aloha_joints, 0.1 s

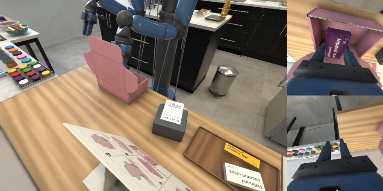R joints 28 -17 136 12 -94 -25, 387 -325 983, 48 -1 -88, 0 100 -1, 30. L joints -26 3 108 -9 -93 25, 482 56 919, 34 1 -94, -2 100 1, 57. Torso joints 749. Base. Camera 890 534 1293, -59 -44 -68, -62 79 2
[-0.459, 0.048, 1.880, -0.160, -1.622, 0.441, 0.61, 0.491, -0.289, 2.375, 0.216, -1.632, -0.432, 0.32, 0.749, 0.000, 0.000, 0.000]

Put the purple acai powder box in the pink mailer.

[-0.499, 0.075, 1.842, -0.166, -1.612, 0.480, 0.58, 0.489, -0.292, 2.377, 0.216, -1.632, -0.431, 0.32, 0.749, 0.000, 0.000, 0.000]
